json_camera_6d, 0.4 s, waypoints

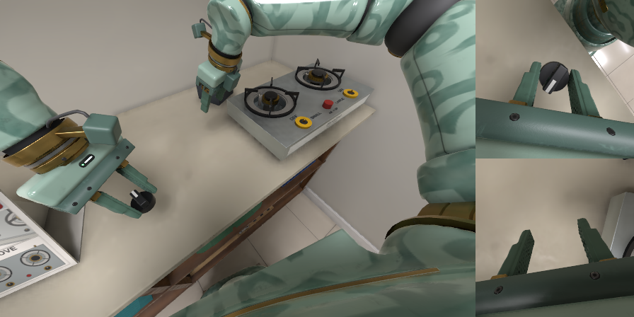R -71 -161 447, -32 40 86, 52 -68 51, 58. L -171 72 279, 35 64 68, -25 76 -59, 36. Base. Camera 406, 0 -60 -80
{"right": {"position": [-0.071, -0.161, 0.447], "rotation": [-0.791, -0.612, -0.004, 0.524, -0.680, 0.514], "gripper": 0.058}, "left": {"position": [-0.171, 0.072, 0.279], "rotation": [0.901, -0.040, -0.432, -0.252, 0.763, -0.595], "gripper": 0.036}, "base": [0.000, 0.000, 0.000]}

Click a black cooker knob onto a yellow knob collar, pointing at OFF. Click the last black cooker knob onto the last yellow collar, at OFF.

{"right": {"position": [-0.218, -0.120, 0.461], "rotation": [-0.805, -0.593, -0.020, 0.496, -0.692, 0.524], "gripper": 0.058}, "left": {"position": [-0.171, 0.073, 0.279], "rotation": [0.901, -0.042, -0.432, -0.250, 0.764, -0.595], "gripper": 0.024}, "base": [0.000, 0.000, -0.001]}
